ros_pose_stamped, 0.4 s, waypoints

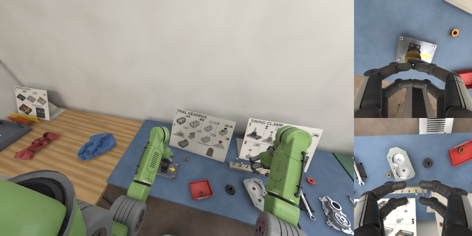R 486 -307 230, 0 0 -100, 0 100 0, 22, tips 18 -19 131, 18 19 130, -18 19 130, -18 -19 131. L 467 191 126, 1 0 -100, 21 -98 0, 7, tips 18 11 130, 18 -12 130, -18 -6 129, -18 6 130. Base. Camera 114 20 835, 72 18 -67, 24 -97 0
right_pose: {position: {x: 0.4856, y: -0.3071, z: 0.2299}, orientation: {x: 0.000, y: -1.000, z: 0.000, w: 0.001}}
right_gripper: {position: 0.0220}
right_thumb: {thumb_x: 0.0184, thumb_y: -0.0192, thumb_z: 0.1308}
right_index: {index_x: 0.0184, index_y: 0.0188, index_z: 0.1305}
right_middle: {middle_x: -0.0184, middle_y: 0.0188, middle_z: 0.1305}
right_ring: {ring_x: -0.0184, ring_y: -0.0190, ring_z: 0.1305}
left_pose: {position: {x: 0.4670, y: 0.1910, z: 0.1262}, orientation: {x: 0.994, y: 0.108, z: 0.004, w: 0.001}}
left_gripper: {position: 0.0074}
left_thumb: {thumb_x: 0.0181, thumb_y: 0.0112, thumb_z: 0.1305}
left_index: {index_x: 0.0184, index_y: -0.0122, index_z: 0.1305}
left_middle: {middle_x: -0.0184, middle_y: -0.0060, middle_z: 0.1295}
left_ring: {ring_x: -0.0184, ring_y: 0.0057, ring_z: 0.1295}
base: {forward: 0.0000, left: 0.0000, turn_left: 0.000}

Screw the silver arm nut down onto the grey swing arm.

right_pose: {position: {x: 0.4857, y: -0.3071, z: 0.2298}, orientation: {x: 0.000, y: -1.000, z: 0.000, w: 0.001}}
right_thumb: {thumb_x: 0.0184, thumb_y: -0.0196, thumb_z: 0.1310}
right_index: {index_x: 0.0184, index_y: 0.0188, index_z: 0.1304}
right_middle: {middle_x: -0.0184, middle_y: 0.0188, middle_z: 0.1304}
right_ring: {ring_x: -0.0184, ring_y: -0.0193, ring_z: 0.1304}
left_pose: {position: {x: 0.4670, y: 0.2024, z: 0.1247}, orientation: {x: 0.979, y: -0.205, z: 0.001, w: 0.000}}
left_gripper: {position: 0.0073}
left_thumb: {thumb_x: 0.0181, thumb_y: 0.0120, thumb_z: 0.1304}
left_index: {index_x: 0.0184, index_y: -0.0124, index_z: 0.1306}
base: {forward: 0.0001, left: -0.0001, turn_left: 0.000}
